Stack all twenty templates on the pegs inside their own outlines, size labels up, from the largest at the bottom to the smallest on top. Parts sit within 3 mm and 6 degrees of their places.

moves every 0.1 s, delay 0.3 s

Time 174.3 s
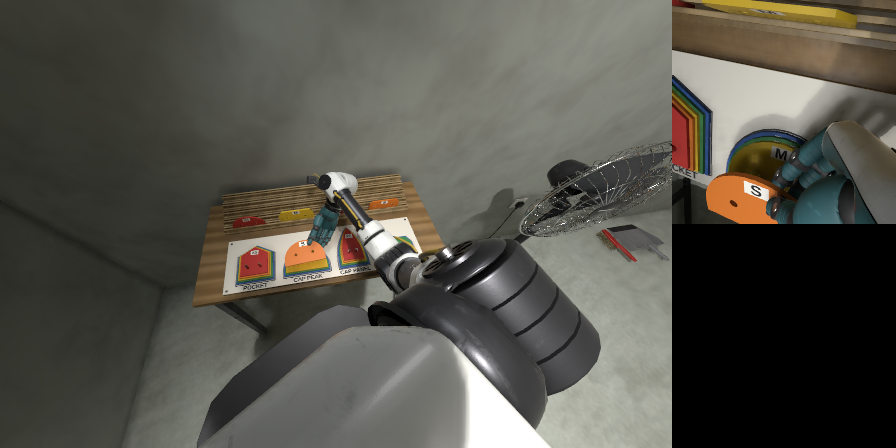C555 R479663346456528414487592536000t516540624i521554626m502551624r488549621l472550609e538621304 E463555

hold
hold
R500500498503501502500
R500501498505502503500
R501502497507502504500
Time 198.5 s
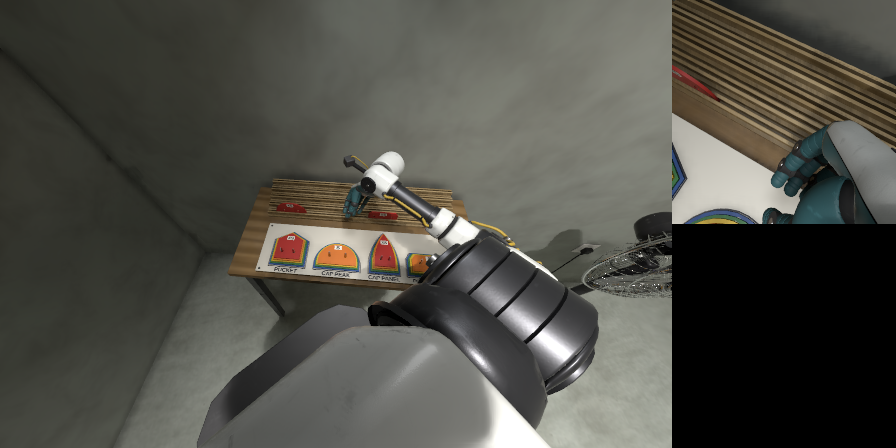C555 R511651369460579454493548588018t515531624i521563625m504564626r487564622l472565609e580605302 E463555

hold
R491501503503501500500
R481504507506502499500
R469508510510503499500
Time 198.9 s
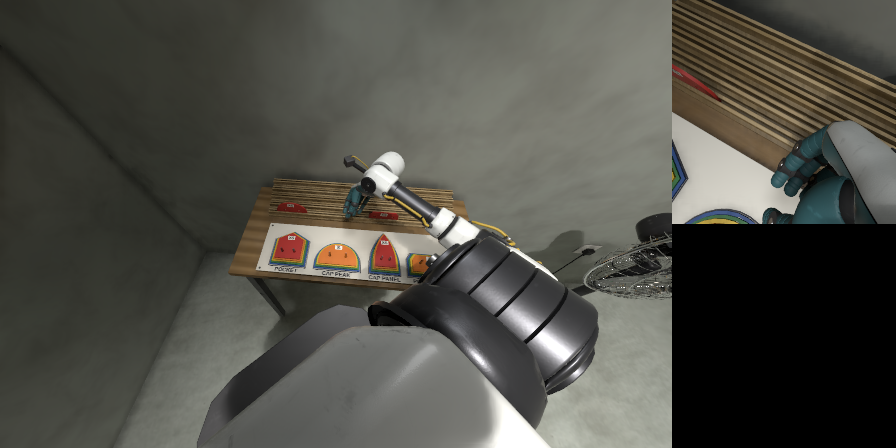C555 R511651369460579454493548588018t515531624i521563625m504564626r487564622l472565609e580605303 E463555

R461510514513504499500
R455513517516506499500
R452514519518506500500
R449514520519506500500
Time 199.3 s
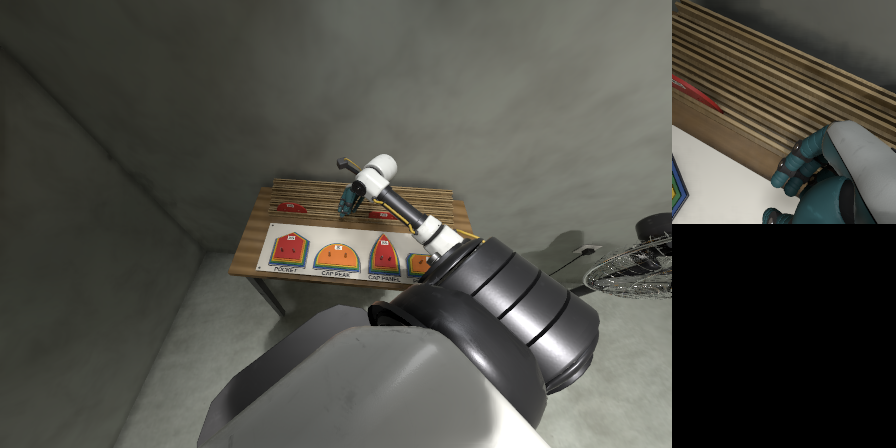C555 R502654372459583463496539592018t515531624i521563625m504564626r487564622l472565609e564618299 E463555

R448511521519506499500
R447505521520507499500
R450499519519507499500
R458499515515506499500
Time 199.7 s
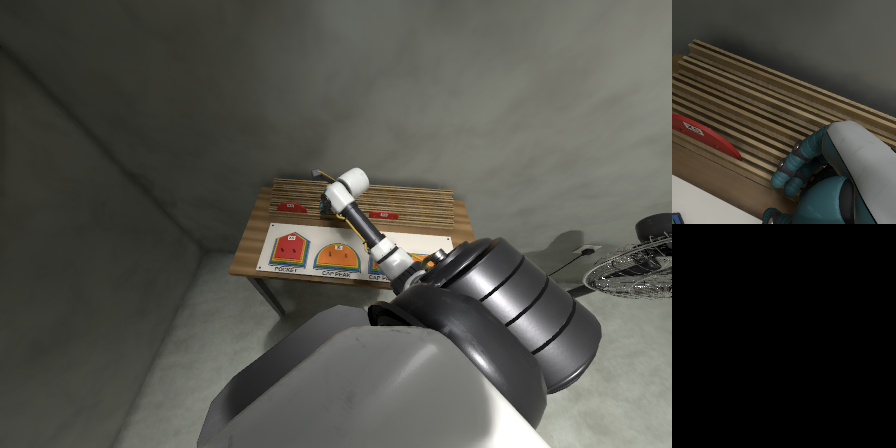C555 R487659380457589483503520598018t515531624i521563625m504564625r487564622l472565609e544626293 E463555

R468503511511504499500
R479510506
R488514502503501500500
R494514500
